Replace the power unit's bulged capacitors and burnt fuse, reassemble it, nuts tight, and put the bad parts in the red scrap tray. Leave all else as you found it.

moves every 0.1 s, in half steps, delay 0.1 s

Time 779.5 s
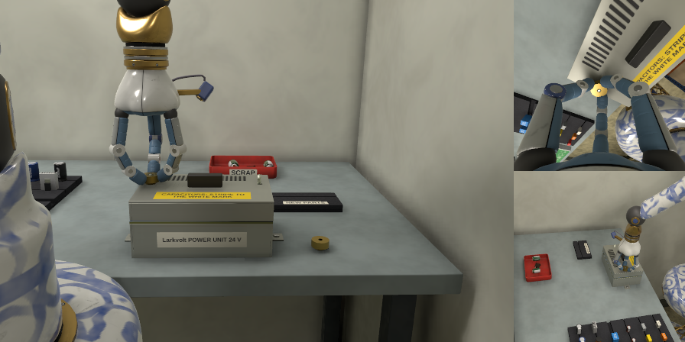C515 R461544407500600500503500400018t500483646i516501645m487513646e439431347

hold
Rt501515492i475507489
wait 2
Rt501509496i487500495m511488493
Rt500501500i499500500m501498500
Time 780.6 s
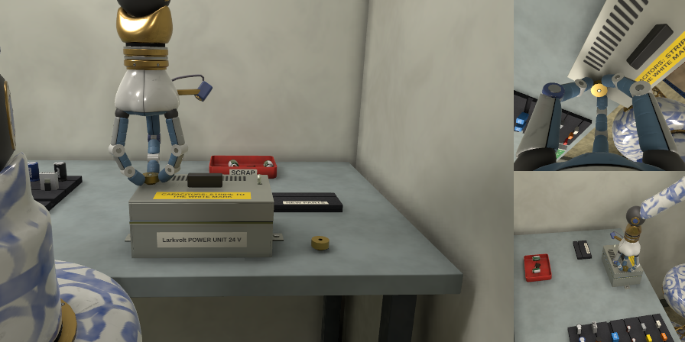C515 R461544407499600500509500400023t500480646i518503645m485514647e440431347

Rt500496500i505508501m496499500
Ri503507501
R500498500i501504501m498499500
R500494500m499499500
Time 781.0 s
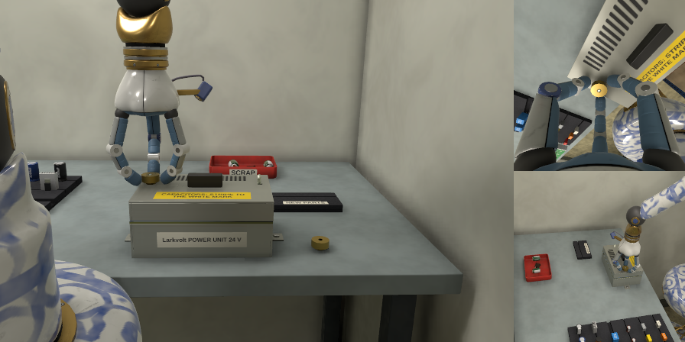C515 R461544407499600500509500400032t500476646i522510646m480513647e440431347

R500484500
R508470498500488500500
R522456494500464500500
R546454492500440500500
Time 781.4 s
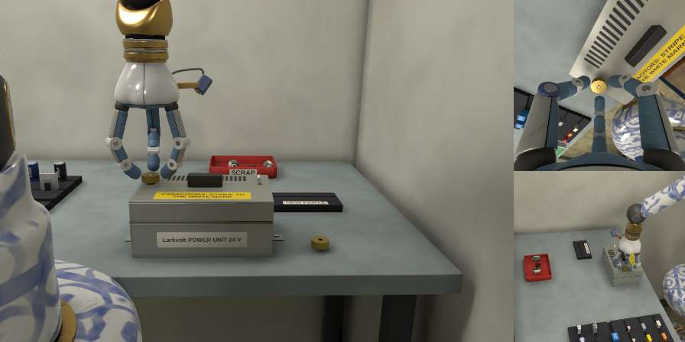C515 R462540407499600500513500401033t500476646i522512647m479513647e441430344

R572464489500420500500
R589480487500412500500
R596494483499410498500
R596504483499408498500
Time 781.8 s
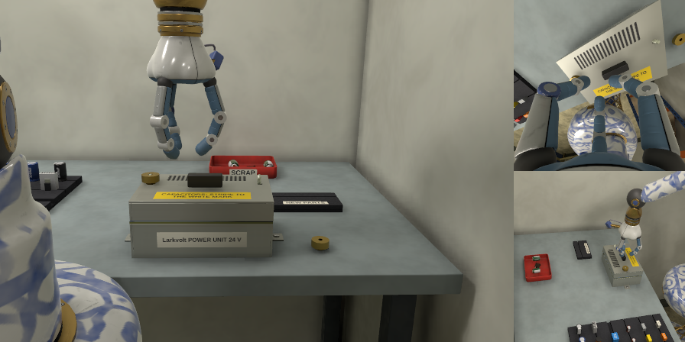C515 R476533405499600501563501422033t500476646i522512647m479513647e446429341

R596512483499408498500
R594520484499408498500
R592528485500408500500
R590536484500408500500
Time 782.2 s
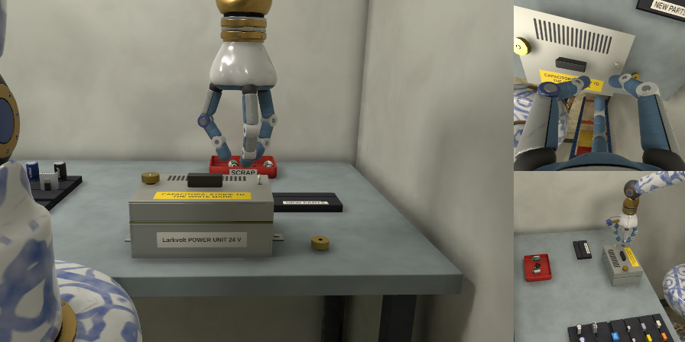C515 R497535401499600500598501480033t500476646i522512647m479513647e451431348

R588544485501408497500
R577552487501410497500
R565564489500412500500
R549566493500420500500
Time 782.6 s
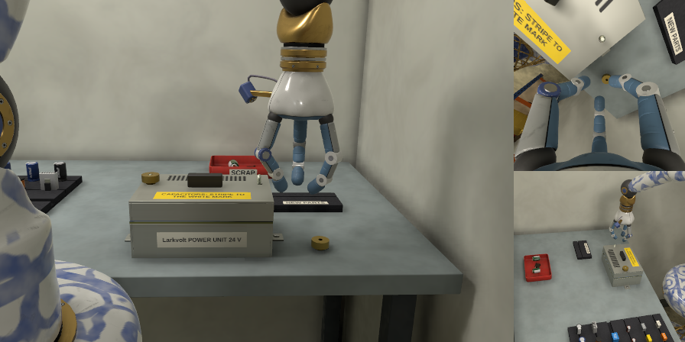C515 R516545398500600500588501547033t500476646i522512647m479513647e462437357

R528556496502438499500
R508536498502462499500
R502516499501484497500
hold
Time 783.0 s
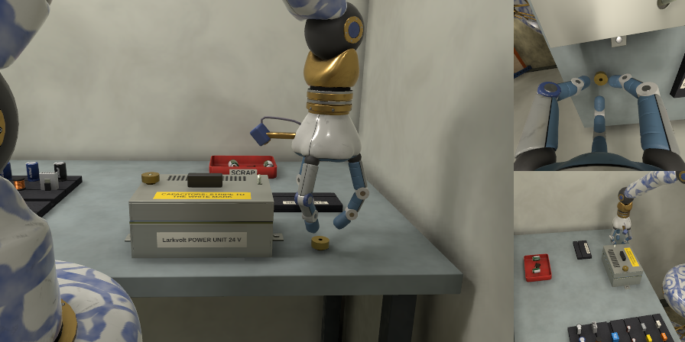C515 R523557397499600500558501582033t500476646i522512647m479513647e472442362

hold
R497500499500500500500
hold
R500498500
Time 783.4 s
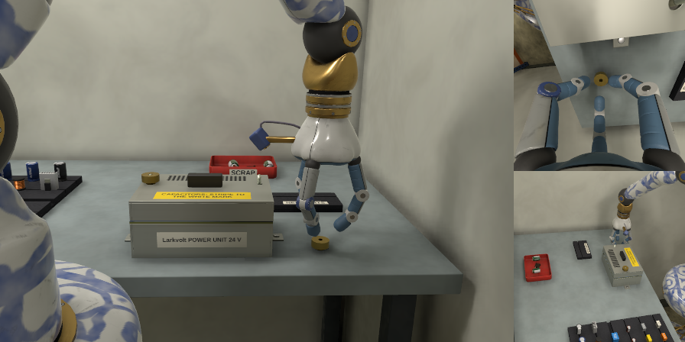C515 R523557397500600500556500583033t500476646i522512647m479513647e472442362

hold
hold
hold
R499510503
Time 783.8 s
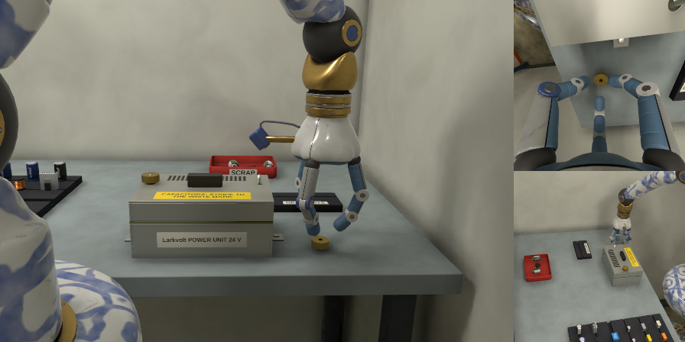C515 R523557397500600500556500583033t500476646i522512647m479513647e472442362

R498520505
R500526504
R501526502
R500522500
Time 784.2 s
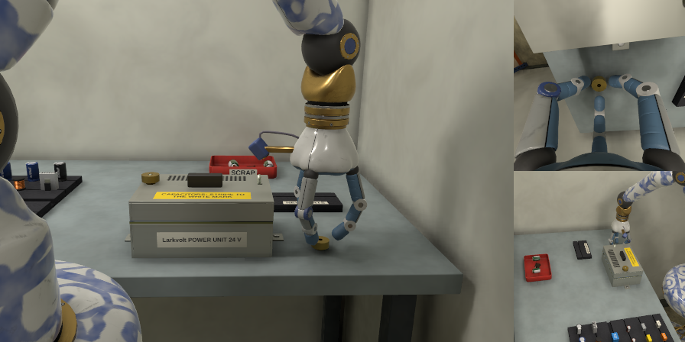C515 R523562398500600500556500583033t500476646i522512647m479513647e473444364

R499516498
hold
hold
hold
Rt500505500i495498500m504497500
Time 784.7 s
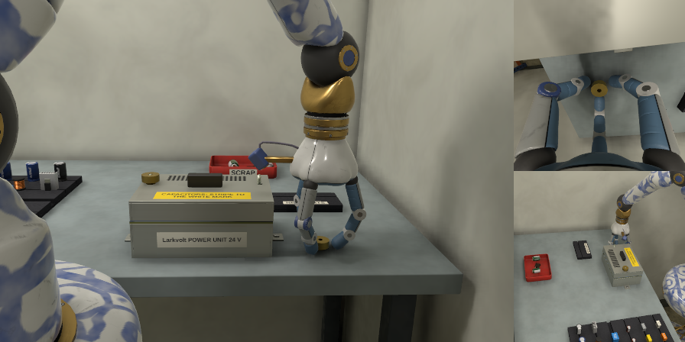C515 R523564397500600500556500583033t500476646i522512647m479513647e474445365

hold
Rt500505500i495498500m504497500
Rt500505500i495497500m505497500
Rt500505500i496497500m505497500
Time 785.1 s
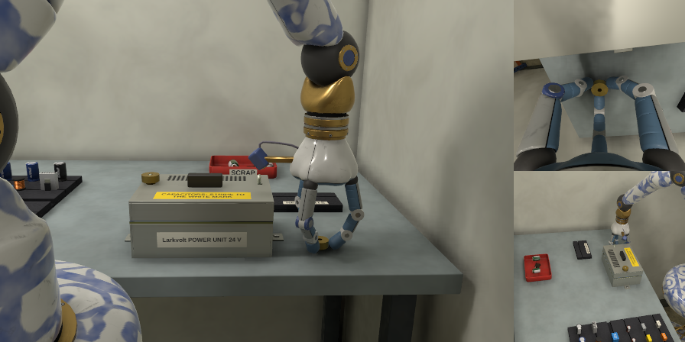C515 R523564397500600500556500583023t500481647i517510647m482510647e474445365

Rt500502499i497498498m503498498
Rt500506497i491495495m509495495
Rt500511494i485491491m515491491
Rt500513494i483491491m516491491
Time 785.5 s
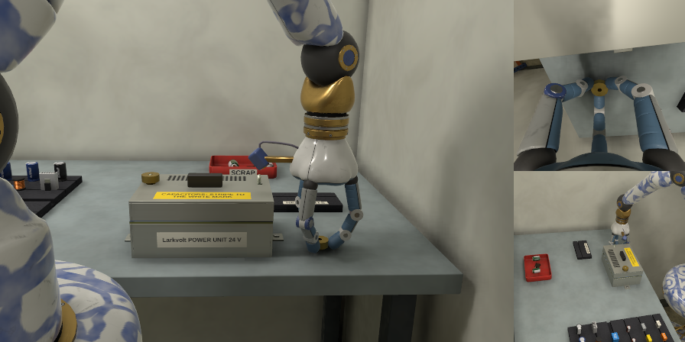C515 R523564398500600500556500583020t500482647i516509646m484509647e474445365

Rt500512494i484491491
hold
hold
R500496500
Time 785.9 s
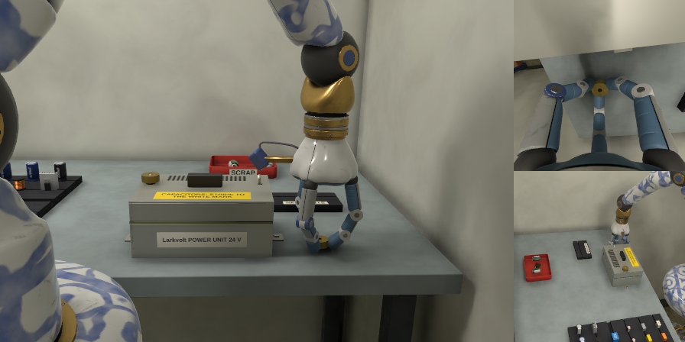C515 R523564397500600500556500583019t500483646i516509646m485509646e474445365

R500488500
R498474501500476500500
R498460501500436500500
R495452503500408500500
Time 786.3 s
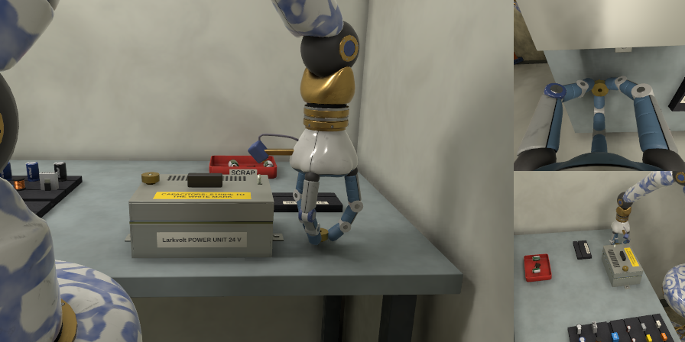C515 R522560398500600500544500590019t500483646i516509646m485509646e473444363

R491450505500400500500
R486452508498398501500e491482471
R483454510498398501500e488484475
R479454512500398500500
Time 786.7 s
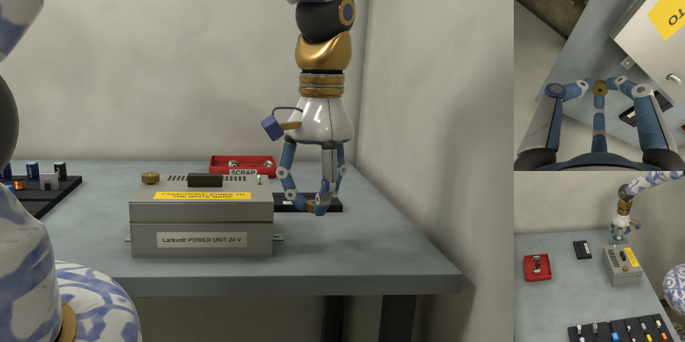C515 R520550399500600500470500595019t500483646i516509646m485509646e472439356

R475456512500398500500
R473460513498400501500
R469462515498400501500
R468466516500398500500
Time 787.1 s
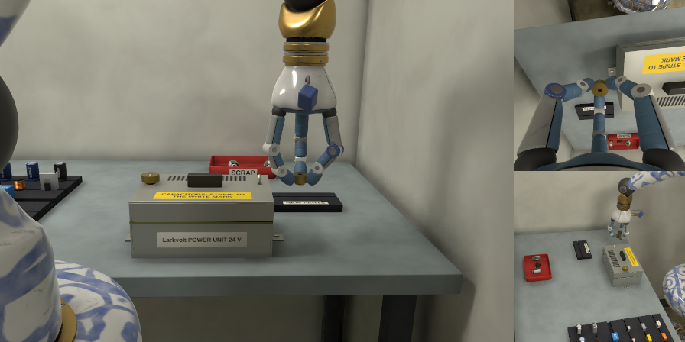C515 R514540402500600500412500547019t500483646i516509646m485509646e470435350

R466468517500398500500
R462472519500400500500
R459478521499400503500
R462490519498406501500
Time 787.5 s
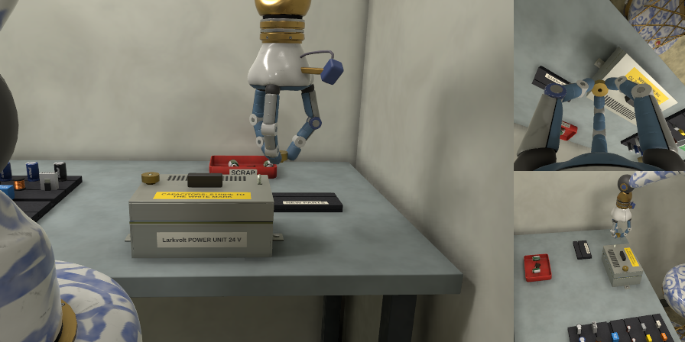C515 R506534406501600500404501473019t500483646i516509646m485509646e467433346

R472504516500418500500i484490491m516493492
R483510510501444502500
R493506504501474502500
hold
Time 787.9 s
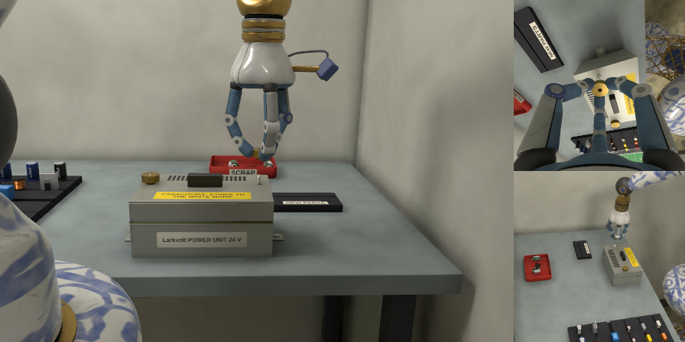C515 R501534408500600500430500428019t500483646i516509646m485509646e467433346

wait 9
R500500500
hold
hold
R503514501499500498500
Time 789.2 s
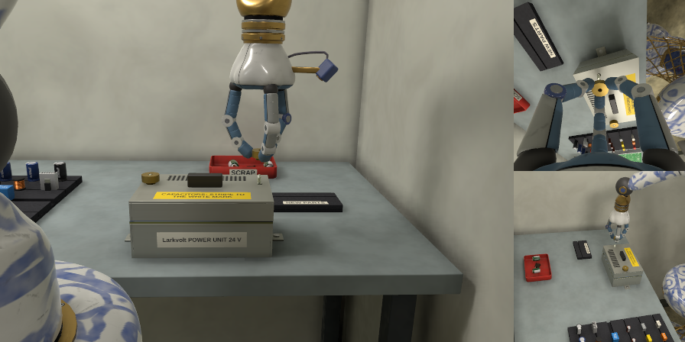C515 R501535409500600500431500428019t500483646i516509646m485509646e467433346

R506526503498500497500
R505526504498500497500
R503518501
R502514499
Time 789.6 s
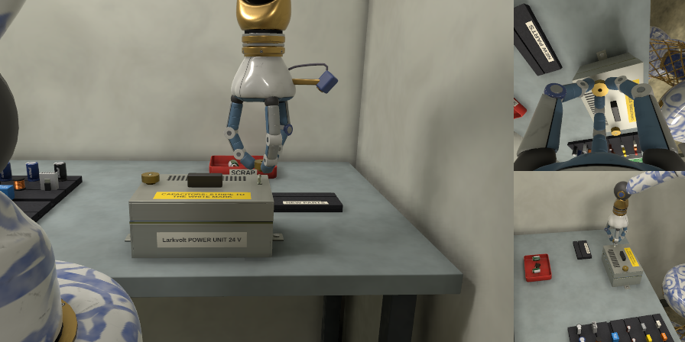C515 R502539409502600499431500427019t500483646i516509646m485509646e468434348

R500512500
R500512500i483491490m515492492
R499514498
R500514500
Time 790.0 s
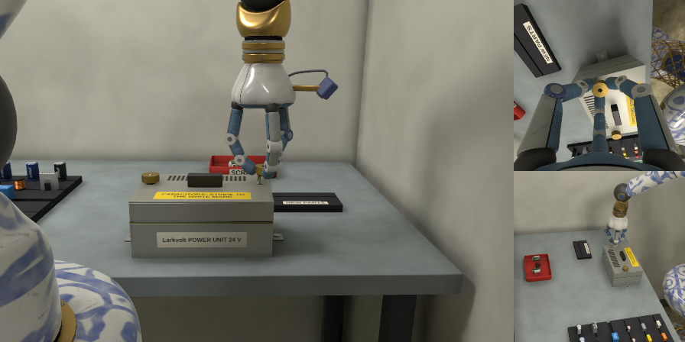C515 R502541409502600499431501427019t500483646i516509646m486509645e469435349

R498514501i483492491m513493494
hold
hold
R497506499t501511495i482491491m512496495
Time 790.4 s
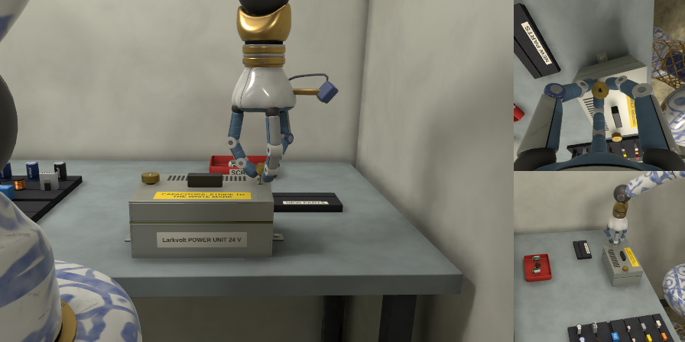C515 R502543409502600499431500428017t500484645i515510646m487506645e470435349

Rt501509496i485489492m510498496
R500500500500504500500t501511495i484488491m512497495
R500500500501522502500t501511495
R502500499502546503500t501510495i485487490m513497494
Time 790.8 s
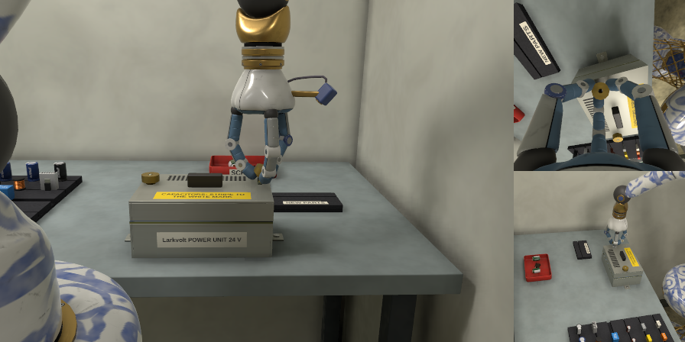C515 R502543409502600499429500430017t500484645i515511646m486507645e470435349

R502500499504576503500t501510495i485487491
R502500499503600501500
R502500499500612500500
R500500500500614500500
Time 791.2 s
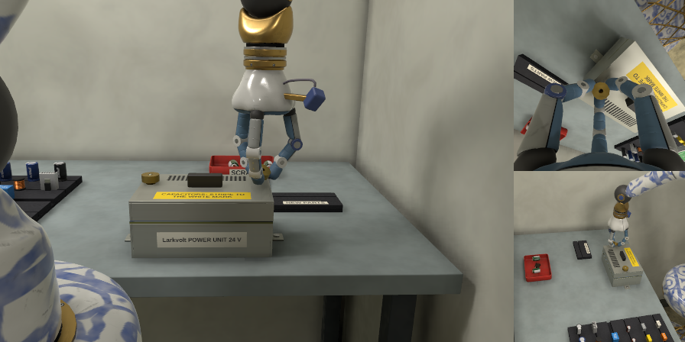C515 R502543409500600501401500485017t500485645i516510646m487508645e468435350

R501500502500614500500
R501500502500614500500t501509496m510496495
R504500503500612500500
R504500503500612500500
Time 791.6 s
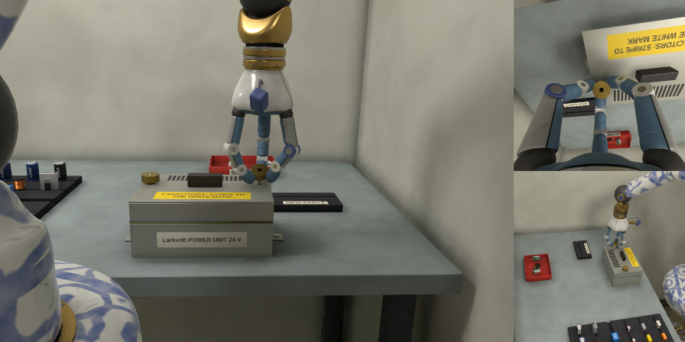C515 R502543408500600500424500565017t500485645i518508647m490509645e465435352

R504500503500614500500t501510495i480490489m507495496
R502500503502614499500t501510495i479492489m505495496
R505500504502614499500t501510495m505495497
R505500504500614500500t502510495i478493489m504496497e481502515
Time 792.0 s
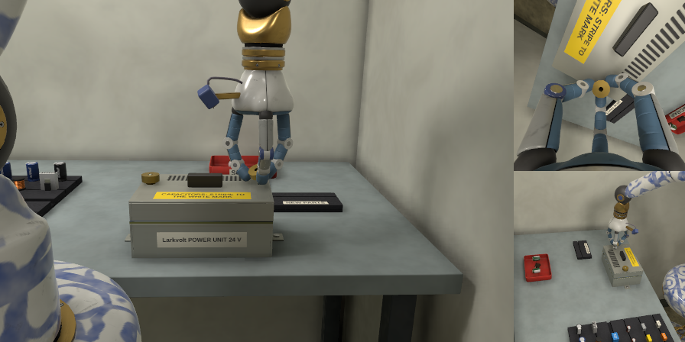C515 R501543408500600500500500600017t500484645i519507647m491508644e462435354

R506500503500614500500t502511495
R506500503501612497500t502511495m504497498
R508498502501612497500t502512495
R510498501502614499500t502512495
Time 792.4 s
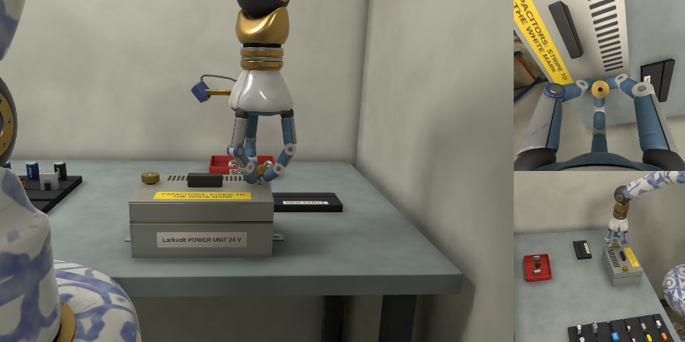C515 R501543409500600500575500566017t500483646i518508646m489506645e459436356

R510500501502614499500t502512495i479492489m506499497
R509500500499614498500t502513494i479491489
R508500498499614498500t501513494i480491489
R507500496500614500500t501514494i482491490
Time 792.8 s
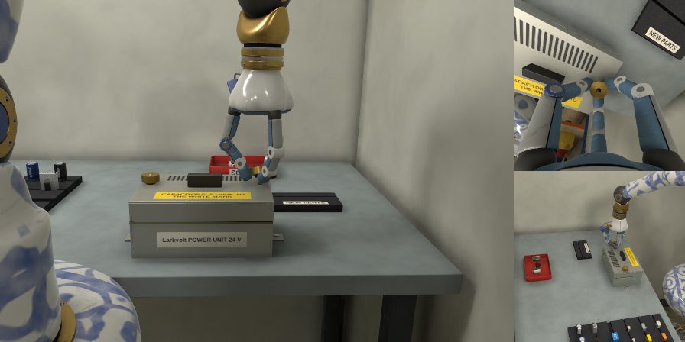C515 R501543409500600500599500485017t500481647i515508645m487505645e455436359

R507498496500614500500t501514493i483490489
R506498494499612498500t501514493i485489490
R503500494499612498500t501515493m507497497
R500500496500614500500t501515493i488489492e471512521
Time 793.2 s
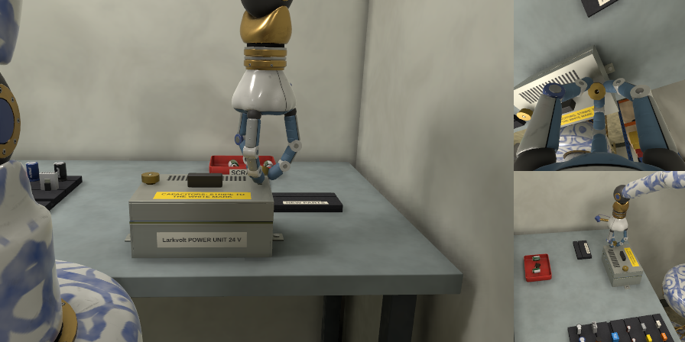C515 R502543409500600500553500415016t500481647i511508644m487507646e451438362

R501500497500614500500
R500500500499604498500t501516492i489488492m507496496
R500500500499564498500
R500500500500522500500t501515493i490487493m507495496
